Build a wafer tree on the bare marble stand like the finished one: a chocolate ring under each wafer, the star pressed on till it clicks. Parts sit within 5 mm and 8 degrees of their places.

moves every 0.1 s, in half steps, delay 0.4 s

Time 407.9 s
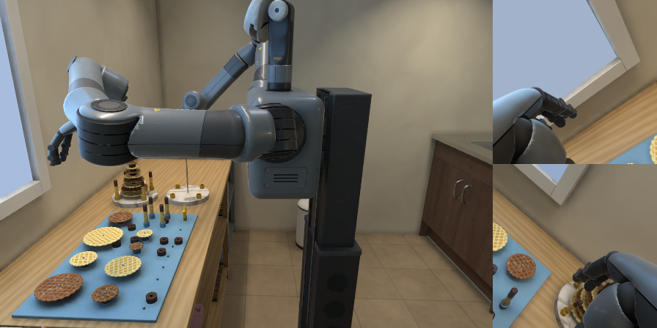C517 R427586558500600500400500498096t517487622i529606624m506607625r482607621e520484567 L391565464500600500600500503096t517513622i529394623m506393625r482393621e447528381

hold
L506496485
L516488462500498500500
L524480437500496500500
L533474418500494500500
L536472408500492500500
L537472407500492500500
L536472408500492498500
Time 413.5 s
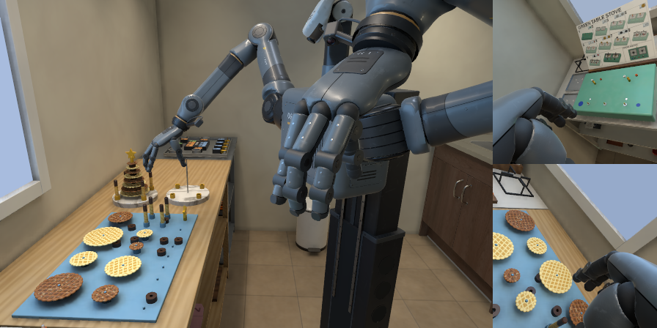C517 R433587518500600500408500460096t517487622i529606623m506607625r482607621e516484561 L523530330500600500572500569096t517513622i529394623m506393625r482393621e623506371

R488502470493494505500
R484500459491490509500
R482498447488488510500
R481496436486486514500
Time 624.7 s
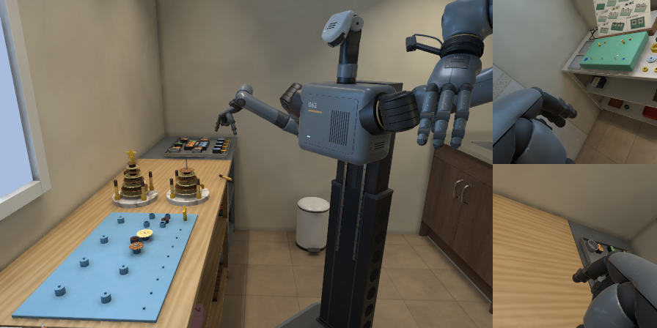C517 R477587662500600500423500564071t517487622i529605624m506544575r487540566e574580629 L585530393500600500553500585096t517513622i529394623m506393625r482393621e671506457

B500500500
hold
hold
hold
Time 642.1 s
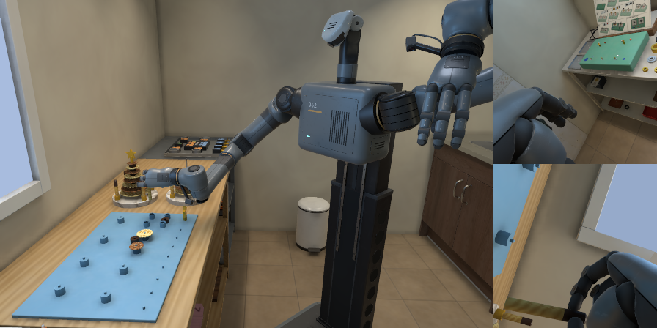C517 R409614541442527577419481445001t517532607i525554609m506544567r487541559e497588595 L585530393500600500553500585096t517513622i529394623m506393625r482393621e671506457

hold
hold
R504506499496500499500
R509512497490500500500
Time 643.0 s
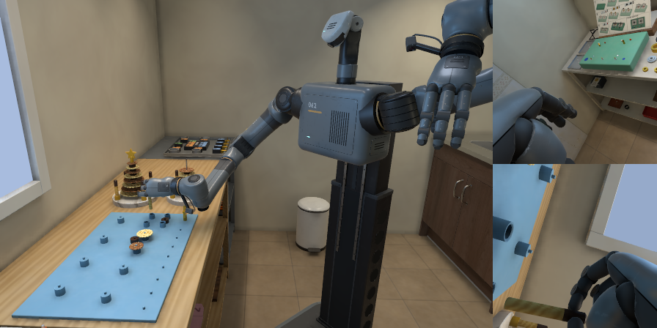C517 R410620540442531575419478446001t517532607i525554609m506544567r487541559e498590594 L585530392500600500553500585096t517513622i529394623m506393625r482393621e671507457

R500504498
R501508496
R500512498
R500514500
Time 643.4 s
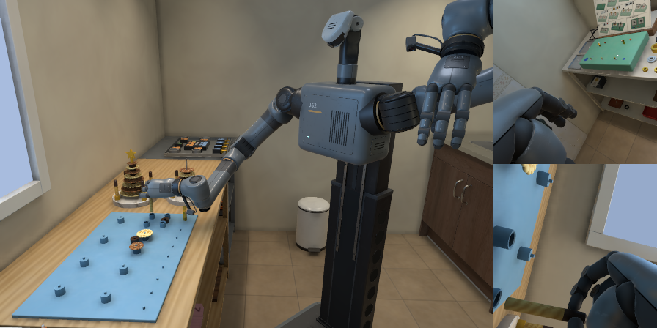C517 R411621539442533574419476447001t517532607i525554609m506544567r487541559e499590594 L585530392500600500553500585096t517513622i529394623m506393625r482393621e671507457

R500516500
R500516500
R500516500
R500512500
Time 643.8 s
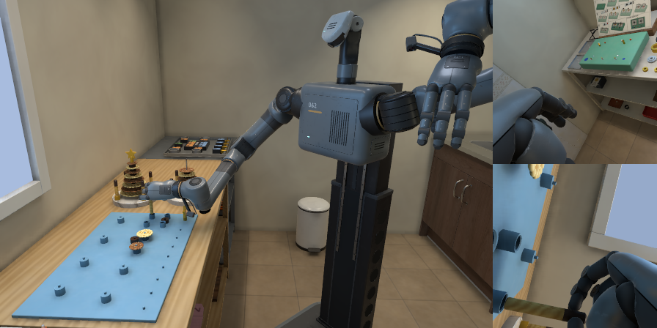C517 R411623539442533574419476447001t517532607i525554609m506544567r487541559e499591593 L585530392500600500553500585096t517513622i529394623m506393625r482393621e671507457

hold
R502502500
hold
hold
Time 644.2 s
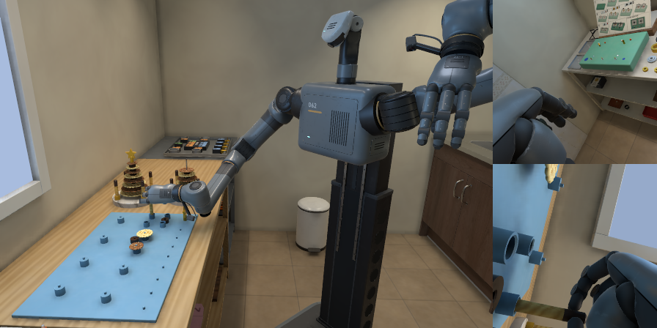C517 R411627539442533574419476447001t517532607i525554609m506544567r487541559e500592592 L585530392500600500553500585096t517513622i529394623m506393625r482393621e671507457

Rt501503499i500497498
Rt500501500i500499500
Rt500499500i500501500
Rt500498500i500502500
Rt500498500i500502500
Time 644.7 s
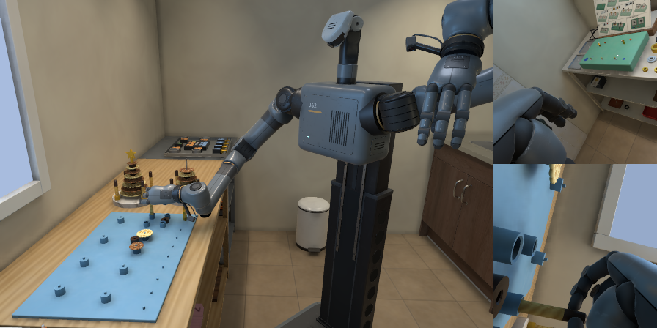C517 R411627539442533574419476447001t517532607i525554609m506544567r487541559e500592592 L585530393500600500553500585096t517513622i529394623m506393625r482393621e671507457

Rt500495500i501508500m500500502r500500502
Rt500490501i501513500m500500505r500499505
Rt501486500i502516499m500500506r500499505
Rt500490500i501512500m500500505r500499505
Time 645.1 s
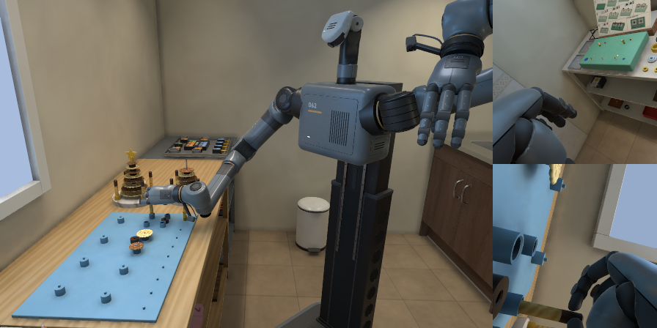C517 R411627539442533574419476447002t517531607i525555609m506544567r487541559e500592592 L585530392500600500553500585096t517513622i529394623m506393625r482393621e671507457

Rt500497500m500500503r500500503
hold
Rt500501500m500500501
hold
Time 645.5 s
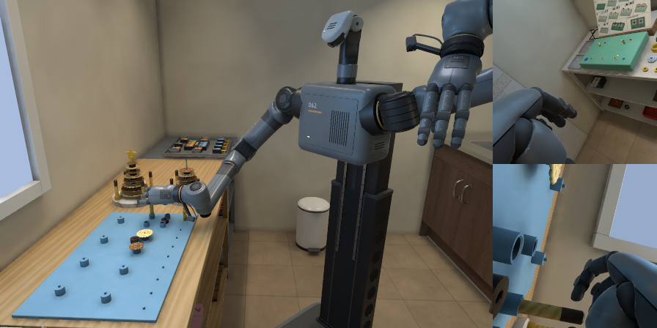C517 R411627539442533574419476447023t517518608i526572609m506544573r487540564e500592592 L585530392500600500553500585096t517513622i529394623m506393625r482393621e671507457

hold
R503486494
R507472491
R510466489
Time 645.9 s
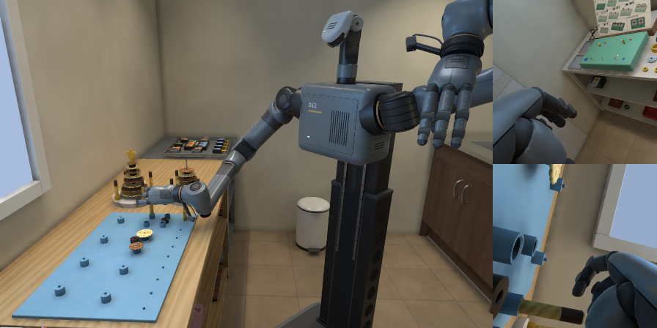C517 R411627539442533574419476447024t517519608i526574609m506544575r487540566e500592592 L585530392500600500553500585096t517513622i529394623m506393625r482393621e671507457

R510466489
R508468489
R505472491
R503484494
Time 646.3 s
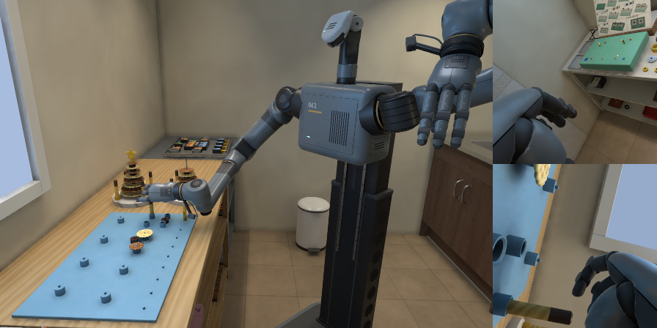C517 R413623537442533574419476447024t517519608i526574609m506544575r487540566e499591592 L585530392500600500553500585096t517513622i529394623m506393625r482393621e671507457

hold
hold
hold
hold
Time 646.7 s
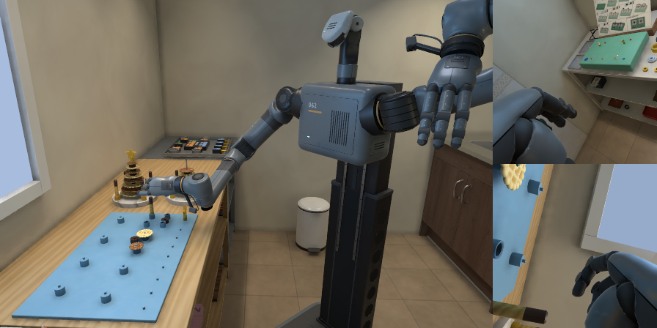C517 R414617535442533574419476447024t517519608i526574609m506544575r487540566e499591592 L585530392500600500553500585096t517513622i529394623m506393625r482393621e671507457

Rt500500501i500501502m500500501
Rt500495507i500508509m500501511
Rt500485514i501520515m500515534
Rt500474513i502526512m500538546
Rt500475507i502520505m500558537
Ri501509500m500545517
Ri501505499m500528502
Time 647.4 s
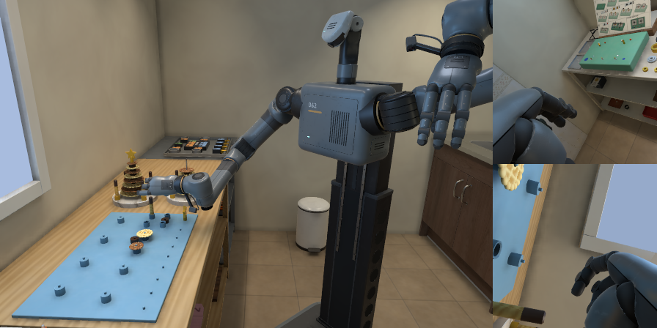C517 R414617535442533574419476447034t517513615i527583619m506545588r487540566e499591592 L585530392500600500553500585096t517513622i529394623m506393625r482393621e671507457

Rt500497499m500512499
hold
hold
R499502506491500495500t500509502i500498501m500497500
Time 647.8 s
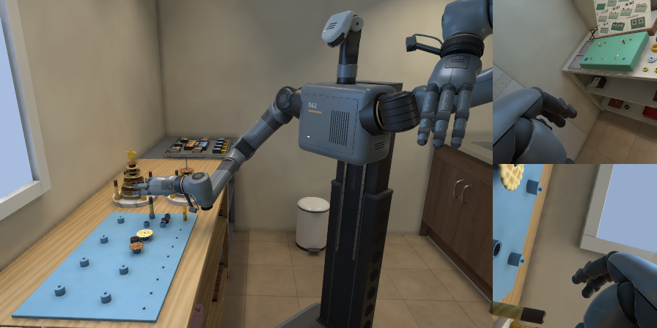C517 R414617535442533574419476447095t517489622i529603624m506598625r487540566e499591592 L585530392500600500553500585096t517513622i529394623m506393625r482393621e671507457

R498504514482500487500t500515502i499492501m500491500e503494519
R498504516476502482500t500517501i499489501m500488500
R498502514473502480500t500513500i499489500m500488500
R498500512471502477500t500511500i499493499m500488500
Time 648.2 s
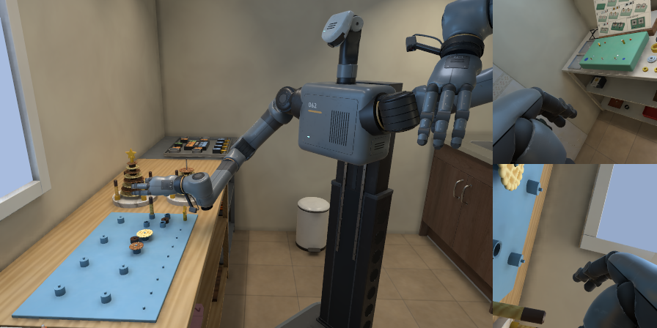C517 R414617535442536573418476448096t517489622i529606623m506606625r487540566e499591593 L585530392500600500553500585096t517513622i529394623m506393625r482393621e671507457

R496498512473502480500t500509500i499492499m500488500
R496498514473502480500t500509500i499489500m500488500
R496498514471502479500i499489500m500490500
R498498514471500479500i499494500m500495500
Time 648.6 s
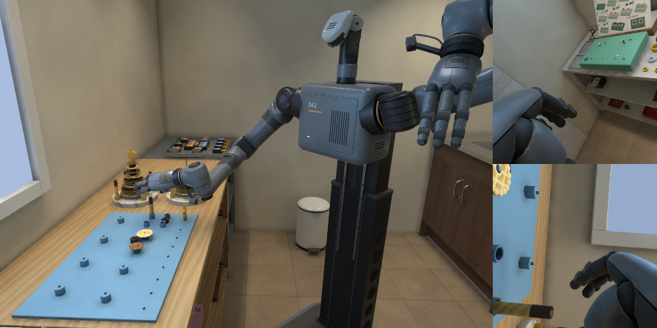C517 R414619538451559565414480453068t517507623i528592625m506591625r487540566e501590597 L585530393500600500553500585096t517513622i529394623m506393625r482393621e671506457

R498496514473500480500i500495500m500497500
R496496514473502478500t500502500i500498500m500498500e502494514
R496500514473502478500t501513498i499493499m500492498r500500498
R496504512473502480500t500502500i500498500m500498500r500500501
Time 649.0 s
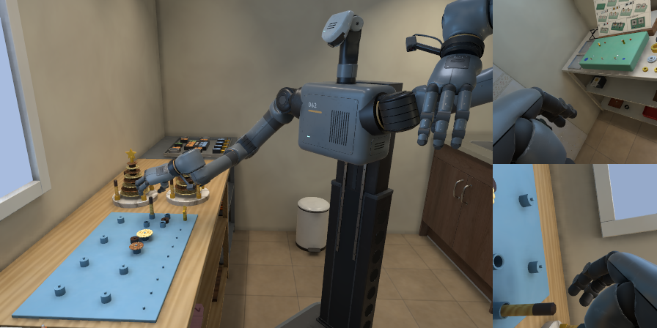C517 R413619541463578550411485458048t517516623i527581625m506579625r487540566e503591601 L585530392500600500553500585096t517513622i529394623m506393625r482393621e671506457

R496506510472502482500t500498500m500501500r500500501
R497510506478502484500
R497512504484500487500
R498508502491500493500
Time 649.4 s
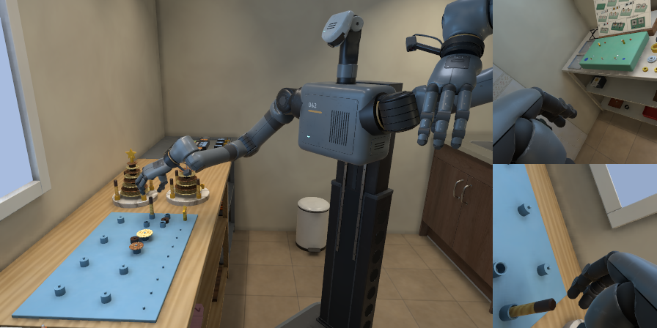C517 R413620543477591536408492461037t517522623i526576624m506574624r487540565e504590603 L585530392500600500553500585096t517513622i529394623m506393625r482393621e671506457

hold
hold
hold
R500508486t500504500i499495500m500495500
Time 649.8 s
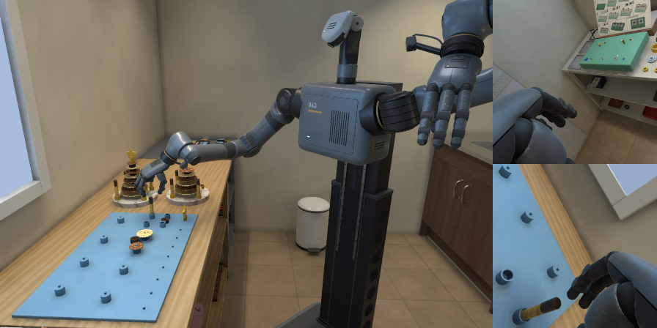C517 R413622543488597521407497463043t517517623i526577625m506577624r487540567e505590604 L585530393500600500553500585096t517513622i529394623m506393625r482393621e671506457

R500516474502500500500
R500520474t500504500i499495500
R499518478t500504500i499494500m500495500
R500514490i499494500m500495500
R500510498t500503500i499494500
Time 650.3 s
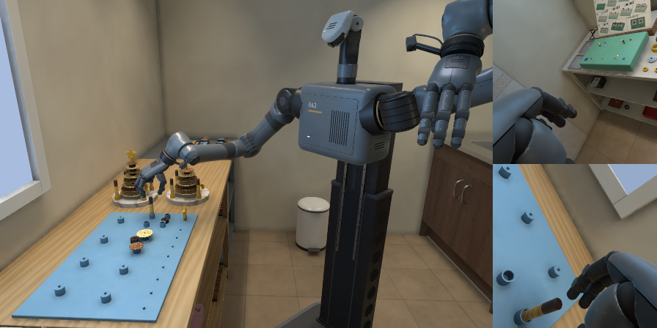C517 R413624541488597521407497463039t517519623i526574625m506574624r487540567e504591602 L585530393500600500553500585096t517513622i529394623m506393625r482393621e671506457

Rt500503500i499494500m500495500
R500502500t500503500i499494499m500495500
Rt500504500i499494499m500495500
Rt500504500i499494500m500495500
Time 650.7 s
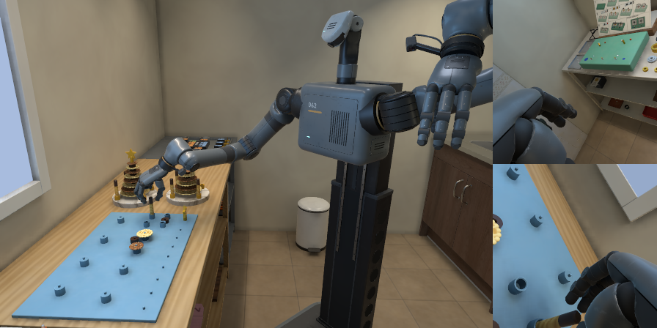C517 R413627538488597522407497463028t517523623i525567625m506568624r487540567e504592599 L585530392500600500553500585096t517513622i529394623m506393625r482393621e671506457

Rt500504500m500495500
Rt500504500i500496500m500495500
Rt500504500i499494500m500495500
Rt500504500m500495500
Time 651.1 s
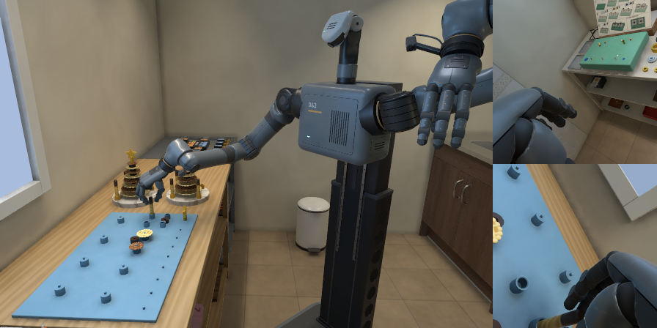C517 R413628538488597522407497463018t517527623i525560624m506563624r487540567e504592599 L585530392500600500553500585096t517513622i529394623m506393625r482393621e671506457

Rt500504500i500496500m500495500
Rt500502499i500498499m500499499
Rt500506498i500497498m500499498r500500498
Rr500500497
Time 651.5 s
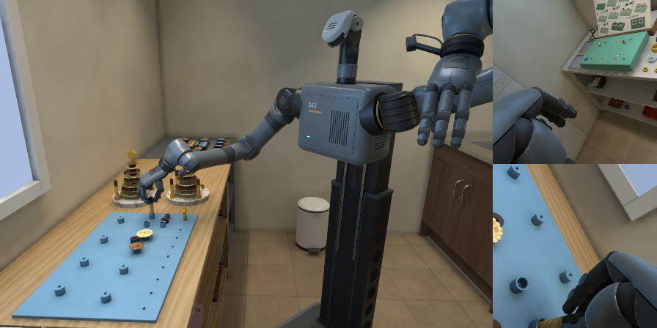C517 R413628538488597522407497463009t517531623i524555625m506557625r487540567e504592599 L585530393500600500553500585096t517513622i529394623m506393625r482393621e671506457

Rt501507499i500496499m500497499
Rr500500497
R500498500
R500490500r500500497
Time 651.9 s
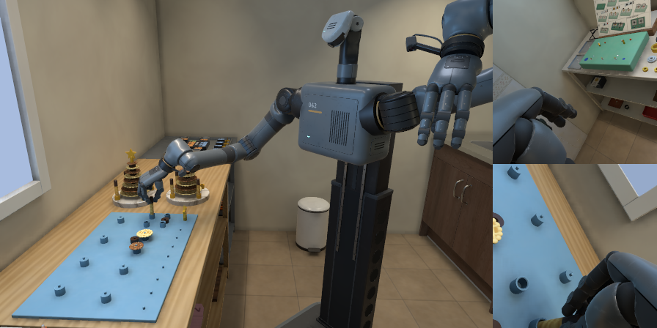C517 R413628538488597522407497463007t517531623i524553625m506556624r487540566e504592599 L585530392500600500553500585096t517513622i529394623m506393625r482393621e671506457

R500482500
R500474500
R500464500r500501498
R492444501
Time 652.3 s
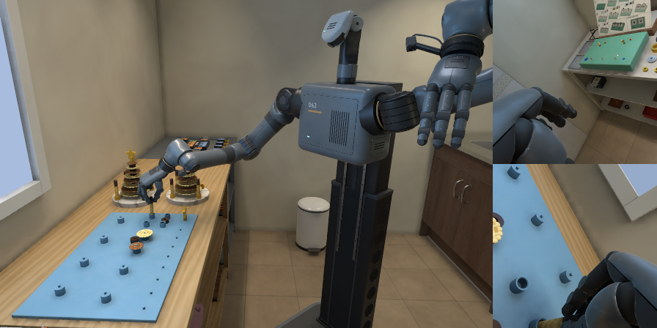C517 R413628538488597522407497463006t517532624i524553625m506555624r487540563e504592599 L585530392500600500553500585096t517513622i529394623m506393625r482393621e671506457

R484424502
R477408503500506500500
R477400505500512500500e458466485
R479398517500516500500
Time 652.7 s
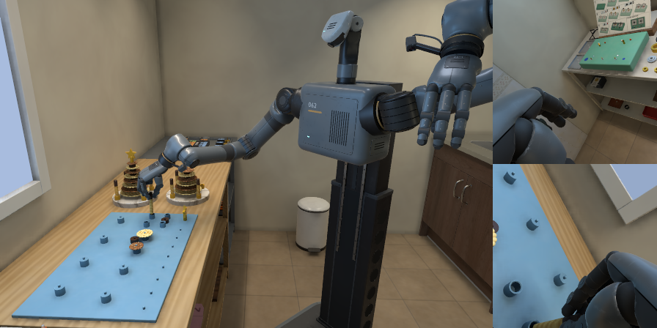C517 R413621538488597522407497463005t517532624i524553625m506555624r487541560e502590599 L585530393500600500553500585096t517513622i529394623m506393625r482393621e671506457

R484402536500518500500
R493416560500520500500
R500434581500522500500
R508454594500524500500
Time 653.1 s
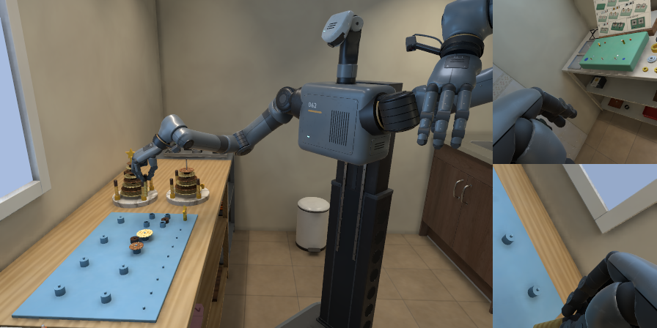C517 R408603538489597522406497467005t517532624i524553625m506555624r487541559e495585597 L585530393500600500553500585096t517513622i529394623m506393625r482393621e671506457

R515472601500526498500
R518486604500526498500
R522492605500526500500
R529496604502526500500
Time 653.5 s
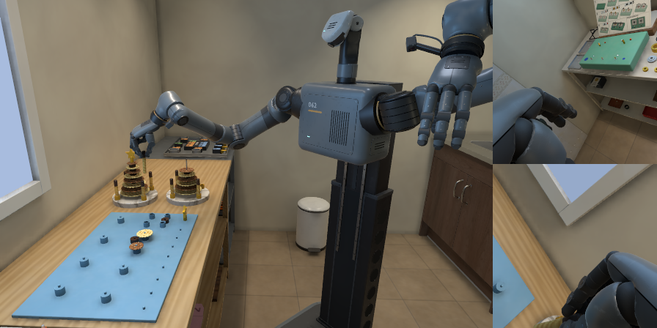C517 R406583553492597523401496484005t517532624i524553625m506555624r487541559e492579601 L585530392500600500553500585096t517513622i529394623m506393625r482393621e671506457

R537496601502526500500
R546496596500526500500
R557496588500526498500e547510536
R573496576502526498500
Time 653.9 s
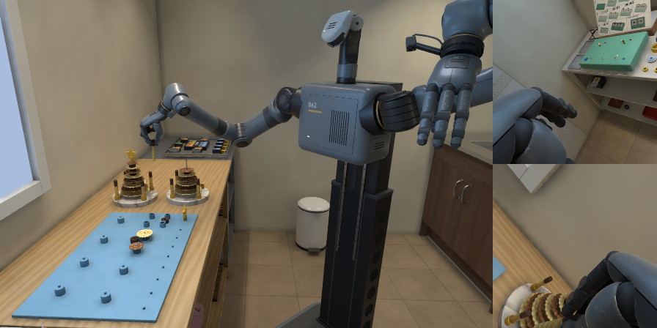C517 R409580573497597524400497502005t517532624i524553625m506555624r487541559e497580608 L585530392500600500553500585096t517513622i529394623m506393625r482393621e671506457

R585498564502526498500
R594504547500526498500
R596514533500524498500
R587542524500524498500
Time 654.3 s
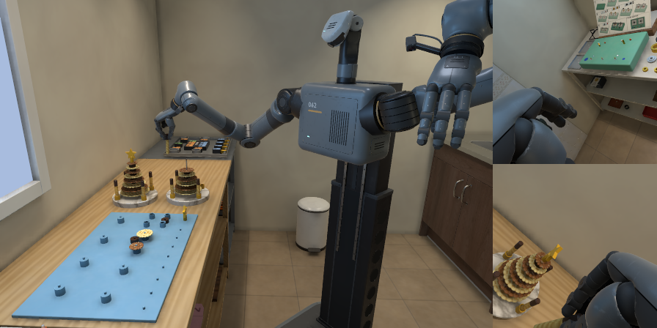C517 R421578597502597524403497524005t517532624i524553625m506555624r487541559e510584617 L585530393500600500553500585096t517513622i529394623m506393625r482393621e671506457

R572568517500522498500e588530504
R549590512500520498500e583524501
R527602506500518498500e570520493
R510606504500514500500e556516488
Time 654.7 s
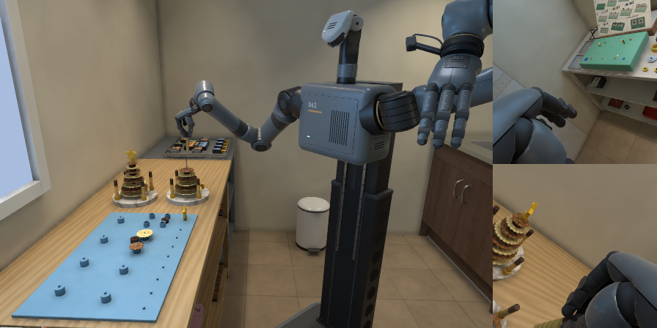C517 R442581607507597523409496542005t517532624i524553625m506555624r487541559e525590620 L585530393500600500553500585096t517513622i529394623m506393625r482393621e671506457

R502600500500508500500e544512491
R500578498e531508493
R500550498
R500524500
